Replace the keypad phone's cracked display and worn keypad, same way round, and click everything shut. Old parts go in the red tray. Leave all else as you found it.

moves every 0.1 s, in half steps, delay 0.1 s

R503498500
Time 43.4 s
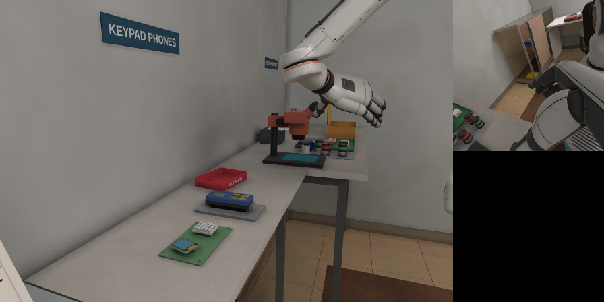C512 R590523487520560577598494480137t521485675i530648677m506649678r482650673l460647646e623425425

B505502500
B518505500
B533509500
B543513499
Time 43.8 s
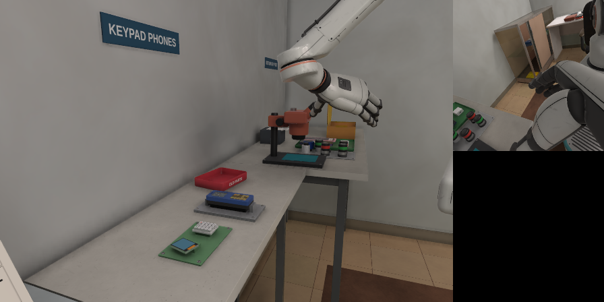C512 R584522490519560578598495480137t521485675i530649677m506649678r482650673l460647646e616425428

R497502503 B545514499
B538512500
B525507500
hold
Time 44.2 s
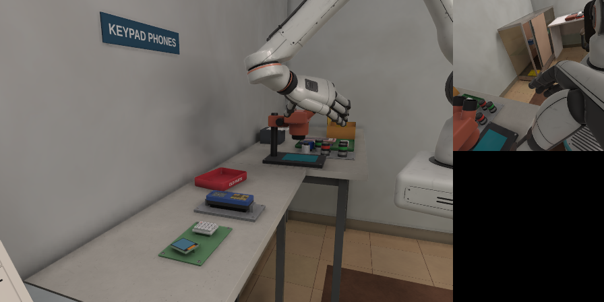C512 R567523497520560577598494479137t521484675i530648677m506649678r482650673l460647646e600425434

hold
hold
hold
hold
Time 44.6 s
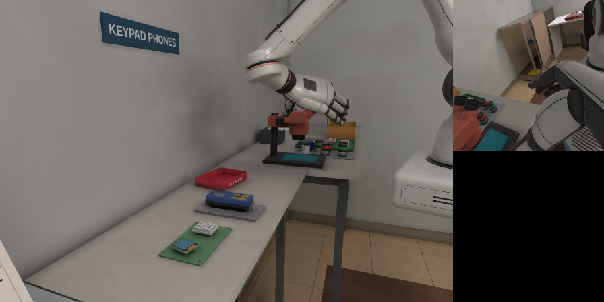C512 R568523496520560577598494479137t521484675i530649677m506649678r482650673l460647646e600425434

hold
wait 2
Ri499500500m500496500
Ri497500500m500472496r500482502l500495503
Ri494500500m501434475r500445491l503462510
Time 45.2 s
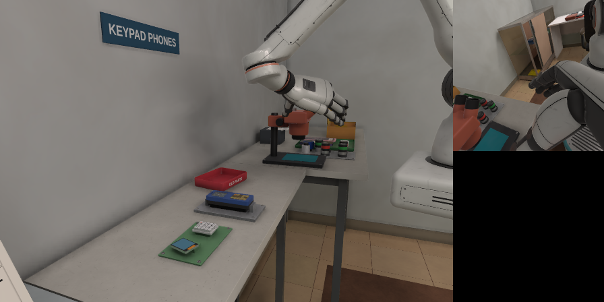C512 R568523497520560577598494479137t521485675i529649677m506646678r482649673l460647646e600425434

Ri493500499m502423442r502414454l509421491
Rm503447437r504430429l510417449
Rm502480456r502469438l505451434
Rr501494471l501490455
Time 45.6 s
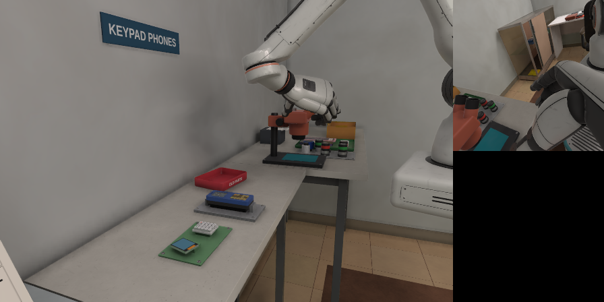C512 R568523497520560577598494479098t521484675i522644678m508563616r485557615l470556618e600425434

Rm500500495r501500493l499503482
Rt500501500i500501500m500500498r501500494l501501493
R496500493499496499500t500506501i500495500
R484502484496490499500t500511501i500490500l501500498
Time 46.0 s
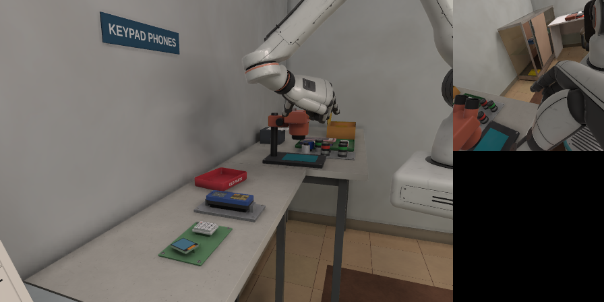C512 R568523497520560577598494480096t522485675i522644678m509562606r486557596l469555586e600425434

R469506469492482497500t500515501i500488500
R455508455487476496500t500513501i500489500
R442510445486470494500t499512500i499488500
R439512442486468494500t499512500i499488500
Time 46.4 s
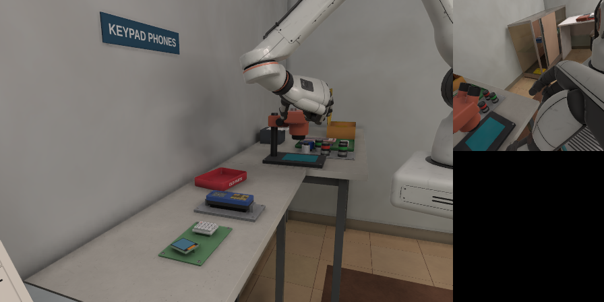C512 R559525488510565575599490495072t522502677i522628678m509562605r486557594l470556585e598425429

R439514442484466496500t500510500i500489500
R439516442483464494500t500510500i500489495
R438516443483466494500t500509499i500488488
R438516443484466496500t500509495i501488481
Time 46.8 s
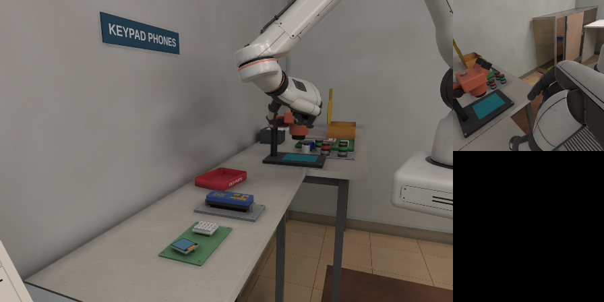C512 R544529475495573568597486522051t521515677i521611675m509562605r486557594l470556585e597426423

R439516445484466496500t500509490i500496491
R438516443483464494500t501510483i501498493
R438520443483464494500t500505490
R439522445482466496500t501504490
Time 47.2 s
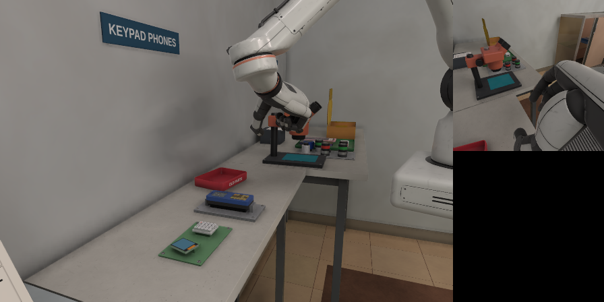C512 R529533462483581556587485547033t522528663i522603660m509562605r486557594l470556585e595428418

R438522446482466496500t500502500i501498499m500500499r500500499l500500499
R438524446483466494500t500499500i500500499m500501500l501500500
R438528446483464494500t500500501i500499499m501500500
R439530448482464496500t500499499i499501501m500500501
